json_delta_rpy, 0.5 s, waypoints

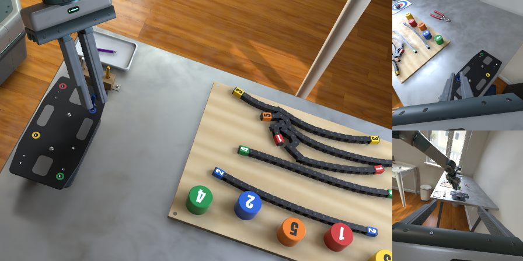R 596 -64 243, 65 70 -30, 75 -65 12, 128. L 903 297 86, 55 16 -82, 28 -96 0, 15. Camera 1411 152 839, -45 32 -83, 31 93 19

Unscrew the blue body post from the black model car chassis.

{"right": {"position": {"x": 0.1, "y": 0.3, "z": 0.1}, "rotation": {"roll": 0.0, "pitch": -0.1, "yaw": 0.0}}, "left": {"position": {"x": -0.1, "y": 0.8, "z": -1.6}, "rotation": {"roll": -0.3, "pitch": 0.3, "yaw": -39.3}}}
